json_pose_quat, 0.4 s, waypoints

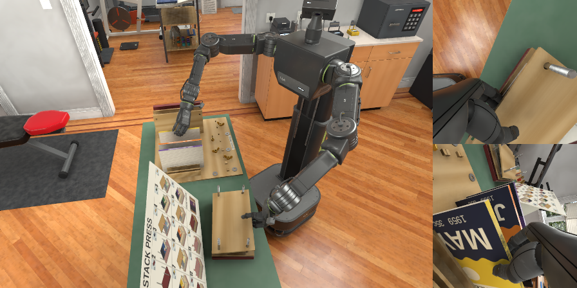R 652 -177 126, 46 -19 -86, 43 90 3, 6, tips 13 29 105, 17 48 106, 3 48 106, -11 48 102, -23 45 92. L 674 338 80, 57 -69 -44, 33 -30 90, 23, tips 13 -22 104, 18 -57 106, 3 -57 105, -10 -58 102, -23 -59 92. Base. Camera 1044 705 922, -41 -61 -68, -82 57 -2
{"right": {"position": [0.652, -0.177, 0.126], "rotation": [0.257, 0.215, 0.941, -0.043], "gripper": 0.006, "thumb": [0.013, 0.029, 0.105], "index": [0.017, 0.048, 0.106], "middle": [0.003, 0.048, 0.106], "ring": [-0.011, 0.048, 0.102], "little": [-0.023, 0.045, 0.092]}, "left": {"position": [0.674, 0.338, 0.080], "rotation": [0.502, 0.789, 0.312, 0.166], "gripper": 0.023, "thumb": [0.013, -0.022, 0.104], "index": [0.018, -0.057, 0.106], "middle": [0.003, -0.057, 0.105], "ring": [-0.010, -0.058, 0.102], "little": [-0.023, -0.059, 0.092]}, "base": [0.000, 0.000, 0.000]}

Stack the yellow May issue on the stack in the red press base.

{"right": {"position": [0.652, -0.179, 0.146], "gripper": 0.000, "thumb": [0.017, 0.059, 0.090], "index": [0.016, 0.034, 0.099], "middle": [0.004, 0.041, 0.102], "ring": [-0.010, 0.041, 0.101], "little": [-0.023, 0.044, 0.092]}, "left": {"position": [0.661, 0.348, 0.069], "rotation": [0.458, 0.813, 0.331, 0.140], "gripper": 0.022, "thumb": [0.012, -0.022, 0.104], "middle": [0.003, -0.056, 0.105]}}
